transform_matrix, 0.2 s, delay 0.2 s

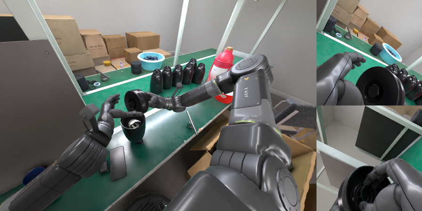R 422 -212 298, -17 95 26, 98 18 0, 29, tips 13 25 124, 23 68 125, 5 70 125, -10 43 56, -22 42 51. L 414 -171 311, 17 -95 -26, -98 -17 0, 96, tips 15 25 116, 21 -118 117, 4 -119 118, -13 -120 114, -28 -115 94. Camera 111 -56 601, 54 -49 -68, -62 -78 6
right matrix: 0.050 0.984 -0.172 0.422 -0.254 0.179 0.950 -0.212 0.966 -0.004 0.259 0.298; gripper: 0.029; thumb: 0.013 0.025 0.124; index: 0.023 0.068 0.125; middle: 0.005 0.070 0.125; ring: -0.010 0.043 0.056; little: -0.022 0.042 0.051
left matrix: 0.047 -0.985 0.167 0.414 -0.257 -0.174 -0.951 -0.171 0.965 0.002 -0.261 0.311; gripper: 0.096; thumb: 0.015 0.025 0.116; index: 0.021 -0.118 0.117; middle: 0.004 -0.119 0.118; ring: -0.013 -0.120 0.114; little: -0.028 -0.115 0.094

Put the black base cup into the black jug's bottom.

right matrix: 0.051 0.984 -0.172 0.422 -0.254 0.179 0.950 -0.213 0.966 -0.004 0.259 0.298; gripper: 0.015; thumb: 0.018 0.063 0.108; index: 0.021 0.048 0.119; middle: 0.005 0.051 0.117
left matrix: 0.049 -0.983 0.174 0.420 -0.258 -0.181 -0.949 -0.201 0.965 0.002 -0.263 0.300; thumb: 0.015 0.024 0.116; index: 0.021 -0.116 0.118; middle: 0.004 -0.116 0.119; ring: -0.013 -0.118 0.115; little: -0.028 -0.114 0.095
